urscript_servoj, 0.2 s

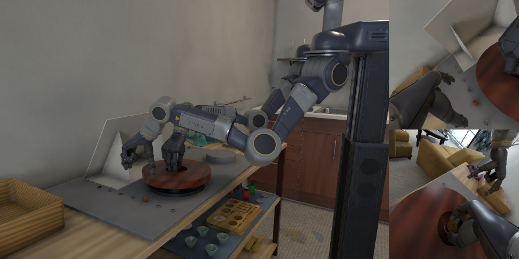R joints -27 52 7 42 25 -73 -59, 570 116 80, 0 0 -100, 22 98 0, 24, tips 12 27 124, 24 66 125, 6 65 124, -10 40 63, -21 39 56. L joints 37 51 -39 64 43 -71 -20, 642 299 137, 0 0 -100, -95 32 0, 92, tips 15 7 124, 24 -101 126, 6 -101 125, -10 -40 66, -22 -39 60. Torso joints 650. Base. Camera 269 1132 455, 22 -95 -20, -97 -22 1
servoj([-0.4673, 0.9052, 0.1264, 0.7368, 0.4405, -1.2770, -1.0325]) # right
rq_move(192) # right
set_thumb([0.012, 0.027, 0.124]) # right
set_index([0.024, 0.066, 0.125]) # right
set_middle([0.006, 0.065, 0.124]) # right
set_ring([-0.010, 0.040, 0.063]) # right
set_little([-0.021, 0.039, 0.056]) # right
servoj([0.6459, 0.8927, -0.6829, 1.1138, 0.7552, -1.2310, -0.3553]) # left
rq_move(10) # left
set_thumb([0.015, 0.007, 0.124]) # left
set_index([0.024, -0.101, 0.126]) # left
set_middle([0.006, -0.101, 0.125]) # left
set_ring([-0.010, -0.040, 0.066]) # left
set_little([-0.022, -0.039, 0.060]) # left
set_torso([0.650])
set_base([0.000, 0.000, 0.0000])

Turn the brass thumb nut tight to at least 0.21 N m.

servoj([-0.5512, 0.7675, 0.1265, 0.9692, 0.2184, -1.1622, -0.5261]) # right
rq_move(232) # right
set_thumb([0.017, 0.040, 0.121]) # right
set_index([0.023, 0.059, 0.123]) # right
set_middle([0.006, 0.060, 0.122]) # right
set_ring([-0.010, 0.040, 0.061]) # right
set_little([-0.021, 0.039, 0.054]) # right
servoj([0.6469, 0.8922, -0.6827, 1.1142, 0.7553, -1.2307, -0.3560]) # left
rq_move(9) # left
set_index([0.024, -0.100, 0.126]) # left
set_ring([-0.010, -0.041, 0.066]) # left
set_little([-0.021, -0.039, 0.059]) # left
set_base([0.000, 0.000, 0.0004])
